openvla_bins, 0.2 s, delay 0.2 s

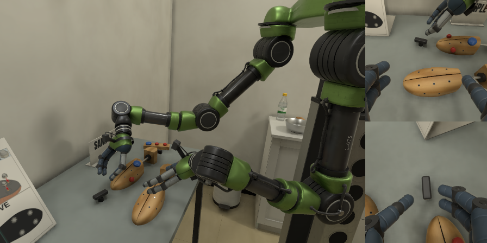R -268 186 816, -37 91 -19, -81 -22 54, 36, tips 0 -27 146, 12 26 147, -12 26 147. L -69 173 708, -78 40 49, 41 -26 87, 106, tips 0 63 146, 12 -61 147, -12 -61 147. Base. Camera 543, 5 -95 -32

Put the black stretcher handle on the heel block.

123 144 126 128 128 128 73 128 128 128 128 128 128 128 128 128 128 128 128 128 128 128 216 128 128 128 128 128 128 128 128 128 128 128 128
